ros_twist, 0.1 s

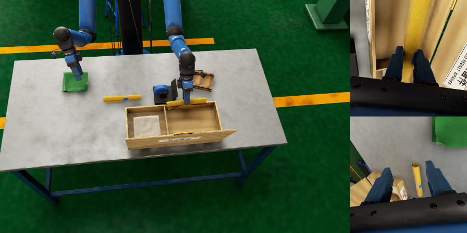R 540 -323 1009, 51 18 -84, -86 4 -51, 60. L 770 205 1019, 49 -2 -87, 87 -4 49, 23. Base. Camera 1534 -88 2312, -46 15 -88, 18 98 8

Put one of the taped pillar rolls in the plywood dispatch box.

right_twist: {linear: {x: 0.000, y: 0.000, z: 0.000}, angular: {x: 0.00, y: 0.00, z: 0.00}}
right_gripper: {position: 0.060}
left_twist: {linear: {x: 0.113, y: 0.071, z: -0.071}, angular: {x: -0.01, y: -0.13, z: -0.01}}
left_gripper: {position: 0.001}
cmd_vel: {linear: {x: 0.000, y: 0.000}, angular: {z: 0.00}}
